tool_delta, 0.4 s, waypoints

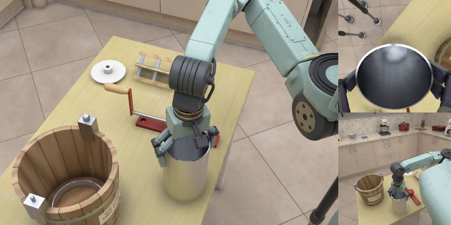R 42 741 534, 0 100 0, -94 0 -34, 116. Base. Camera 887, 0 75 66, 100 0 0

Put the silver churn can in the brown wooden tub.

R500500500499500500481 B499500500
